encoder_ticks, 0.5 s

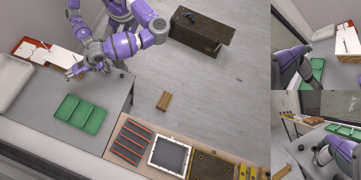R joints 51 -1 -72 89 31 -51 40, 297 270 801, -37 38 -85, 72 69 0, 18, tips 15 30 125, 21 63 126, 4 63 126, -13 58 122. L joints 113 83 -95 115 87 -45 0, 474 297 996, 5 -3 -100, -84 53 -5, 96, tips 15 37 106, 21 -130 107, 4 -131 108, -13 -131 104. Torso joints 449. Base. Camera 557 739 1721, -28 -22 -94, -68 73 3
2633,2038,1226,3065,2396,1466,2502,18,15,30,125,21,63,126,4,63,126,-13,58,122,3336,2991,970,3356,3043,1536,2048,96,15,37,106,21,-130,107,4,-131,108,-13,-131,104,449,0,0,2048

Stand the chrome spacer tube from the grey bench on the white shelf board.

2653,2034,1246,3132,2398,1391,2530,2,17,48,119,20,50,122,4,57,123,-13,56,122,3336,2991,969,3356,3043,1536,2048,96,15,37,106,21,-130,107,4,-131,108,-13,-131,104,449,0,0,2048
